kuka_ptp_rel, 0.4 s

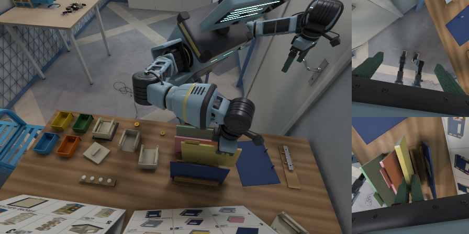R joints 154 53 -111 83 -71 101 -15, 540 -390 998, -7 -1 -100, 67 -74 -4, 7. L joints 146 22 -73 87 -68 115 -107, 475 99 1115, 0 0 -100, 0 -100 0, 110. Torso joints 318. Base. Camera 696 -721 1583, -49 40 -78, 62 79 2

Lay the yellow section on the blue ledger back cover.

R: PTP_REL {A1 -4.13, A2 -9.85, A3 5.00, A4 -21.07, A5 7.74, A6 -3.30, A7 1.66}
R: GRIP(0.0)
L: PTP_REL {A1 -0.04, A2 0.12, A3 0.03, A4 0.25, A5 0.05, A6 -0.05, A7 0.13}
